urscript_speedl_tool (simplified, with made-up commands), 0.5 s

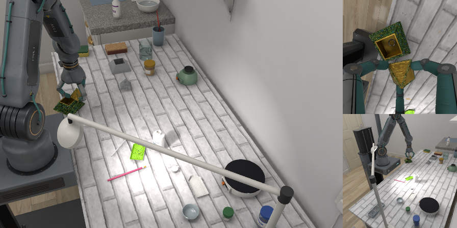R -359 927 1091, 1 100 0, 98 -1 20, 51, tips 0 -34 137, 29 17 136, -29 17 135. Camera 1003, 3 68 73, 100 -4 0

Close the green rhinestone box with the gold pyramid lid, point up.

speedl(in_tool([0.033, -0.062, 0.031, 0.00, -0.01, -0.15]), a=5)
rq_move(189)
set_thumb([0.000, 0.000, 0.000])
set_index([0.000, 0.000, 0.000])
set_middle([0.000, 0.000, 0.000])
